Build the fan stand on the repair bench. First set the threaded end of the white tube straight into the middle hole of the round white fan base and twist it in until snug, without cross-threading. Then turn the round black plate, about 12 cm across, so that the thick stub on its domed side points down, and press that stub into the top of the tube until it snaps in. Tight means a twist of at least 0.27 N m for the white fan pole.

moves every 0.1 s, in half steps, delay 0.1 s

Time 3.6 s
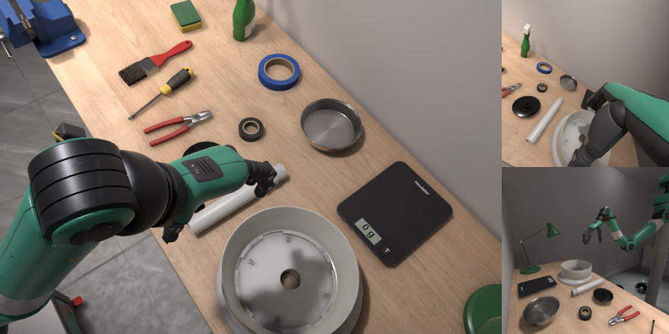C560 R492633308500600500582500557119t521486652i530630654m506630655

hold
R499504502502504501500t500506501i500494501m500494500
R496510505503512499500t500511501i500489501m500488500
R492520510505522497500t500511501i500488500m500488500
R490528516509532499500t500512500i500489500m500488500
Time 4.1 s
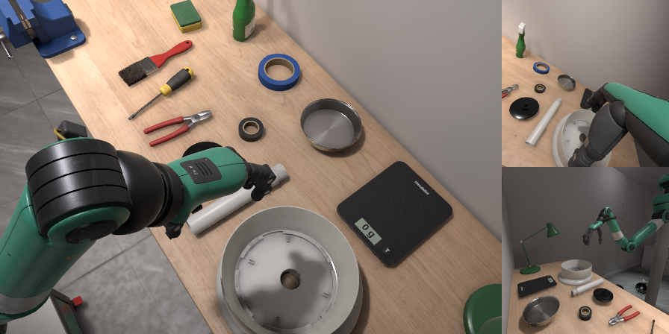C560 R492634309500600502586499552106t521495653i530620655m506621654

R490534518511540499500t500512500i500489500m500488500
R489538520511546498500t500512500i500488500m500488500
R489540521511546498500t500512500i500489500m500488500
R487538521511544498500t500511500i500490500m500489500
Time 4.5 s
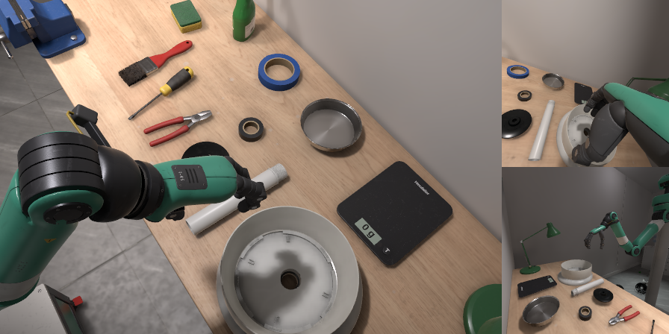C560 R489642313503599510597495522076t521509653i530605655m506607655

R487538519510544497500t500510500m500497500
R487540521510546497500t500499500i500498500m500499500
R487540521511546498500t500501500i500499500m500498500
R489538521511544498500t501512499i500490499m500493499
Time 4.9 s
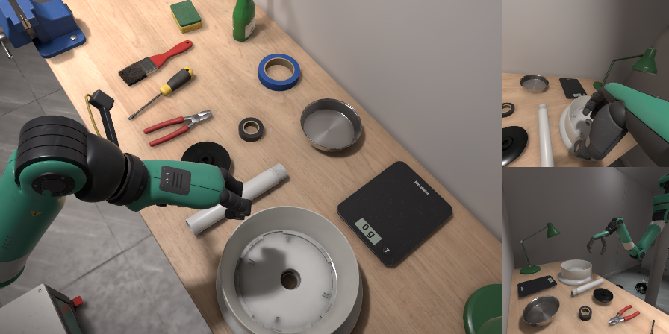C560 R487651318510598516599492486062t521517653i530598655m506600655

R489538521511544498500t500502500i500499500m500498500
R486540523511546498500
R486542523511544499500
R489542521509542499500
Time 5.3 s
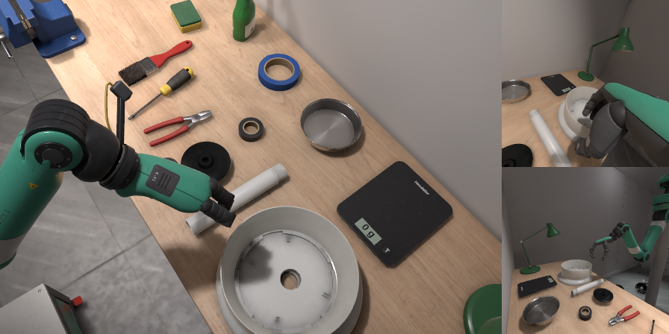C560 R484660323518596521588494452056t521520653i530596655m506597654

R489550521510540497500
R487562521509536499500
R489570520509532499500
R489572520507528498500
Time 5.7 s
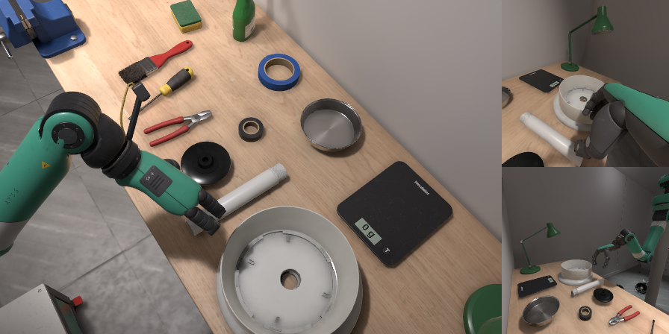C560 R482672328525594521570497428058t521519653i530597655m506598655

R490560516504522499500
R494542511504514499500
R498524506504508501500
hold
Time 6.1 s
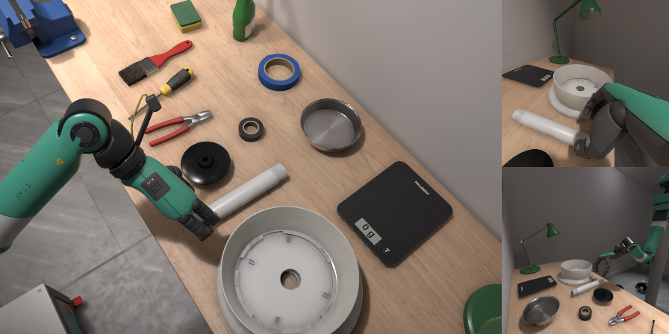C560 R481684331529593521558500419058t521519653i530597655m506598655

R499500502500500500500
hold
R500500500
hold
Ri500499500m500499500
R500506500t500502500i500498500
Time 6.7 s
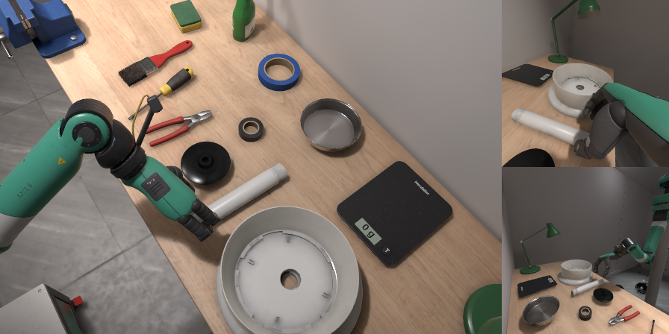C560 R481684331529593521557500418058t521519653i530597655m506598655

R500516500t501510499i500493499m500497499
R502532501t500504500i500497500m500499500
R504546501t500499500i500501500
R504552501
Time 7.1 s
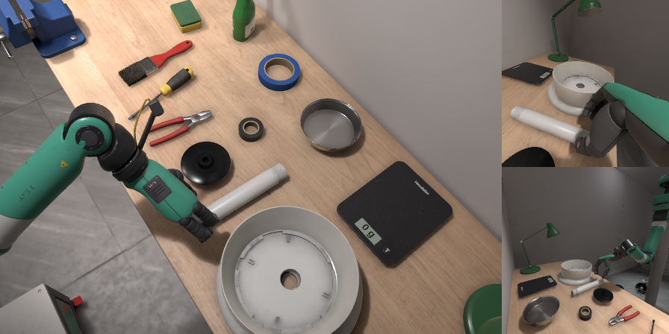C560 R481688331529593521558500418048t522525653i530592654m506595654

R504546501
R502538501
R502530501t500499500
R502522501
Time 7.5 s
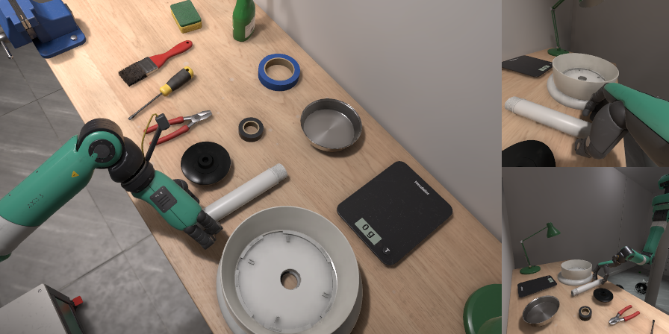C560 R482699331529593521557500418054t521521653i530595654m506596654

R502516501
hold
R500502500
Rt500503500i500497500m500497500
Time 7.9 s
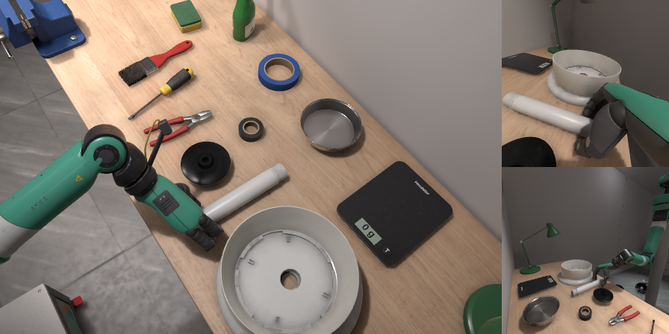C560 R482702331530593521558500418054t521521653i530595654m506596654

Rt500505500i500495500m500495500
hold
Rt500504500i500495500m500495500
Rt500504500i500495500m500495500
Ri500495500
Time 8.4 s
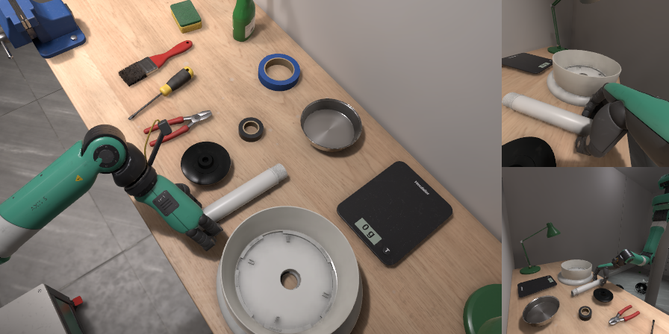C560 R482702331530593520558500418044t521526653i530590654m506591654

Rt500504500i500495500m500496500
Rt499500500i501500500m500496500
Rt500499500i500501500m500496500
Rm500496500
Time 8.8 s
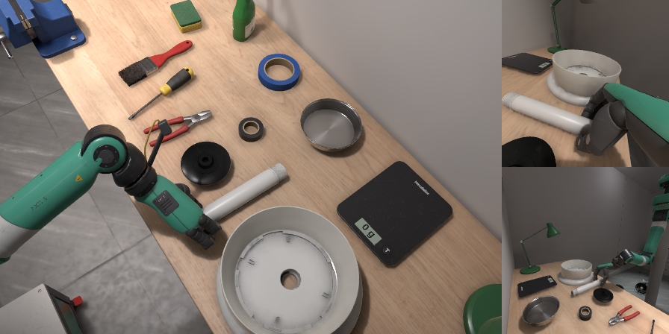C560 R482702331529593520558500418038t521528653i530586655m506586654

Rt500501500i500499500m500501500
Rt501515497i500491498m500498499
Rt502527493i500484496m500494498
Rt503533490i499479494m500490497
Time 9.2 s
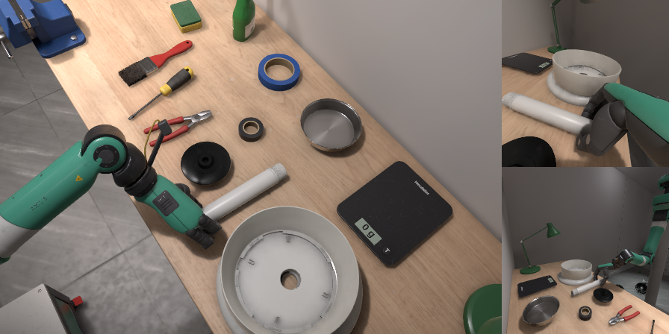C560 R482702331529593521558500418035t522530653i530585654m506585654

Rt502524494i499484496m500492498
Rt502520495i499486496m500493498
Rt502521495
hold
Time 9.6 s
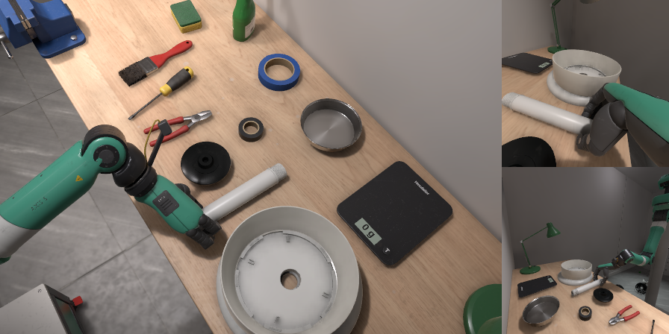C560 R482702331529593521558500418034t521530653i529585654m506584654

hold
R500490500
R500476500
R501454496494500498500
R503436491486498497500
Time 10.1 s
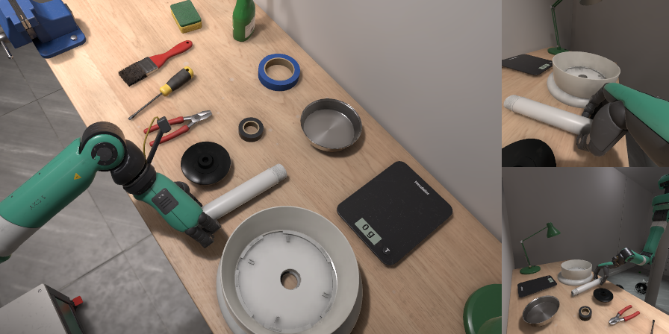C560 R482699331530593520558499418034t521530653i529585654m506584654

R507422479473492497500t502524493i500484495m500493498
R510414470461488495500t503528492i500482495m500492498
R510414470455488495500t503531491i500480494m500491497
R510416472453488495500
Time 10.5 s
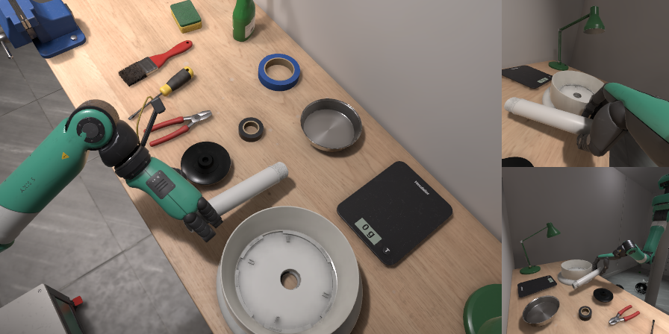C560 R484681325531595500563479425033t521531653i529585654m506584654

R508416475449486493500
R509414480448486493500
R510414484448486493500
R506416487448484493500
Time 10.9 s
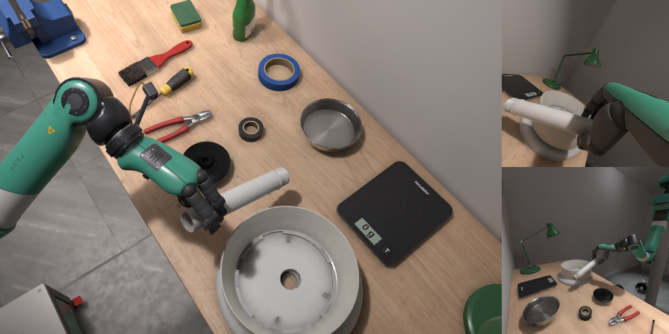C560 R486662319536587467568451446033t520531653i530584654m505584654

R505420491448484493500
R505426491449484493500
R512440483454478493500
R518454472458468494500
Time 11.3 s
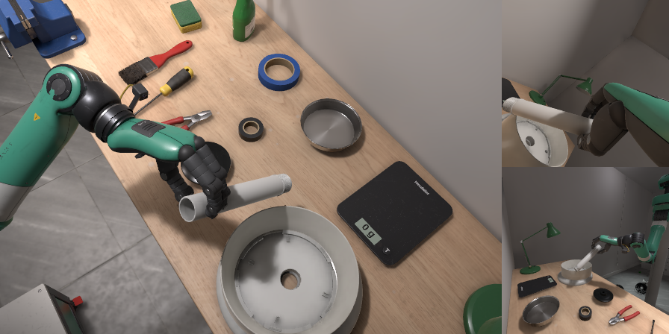C560 R488644315545567442571433478033t520531653i530584654m505584654

R527468458463462496500
R534476450468456495500
R538480450470454496500
R536480455472454497500t505530490
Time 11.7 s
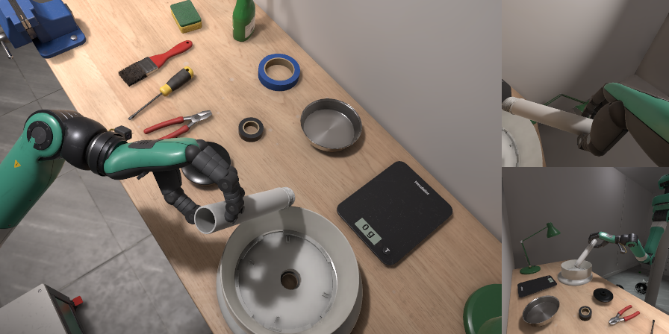C560 R495636306564549441570431520033t520531653i530584654m505584654

R536480462473454497500
R535480465473456497500
R530480472476462496500
R527484477480466497500
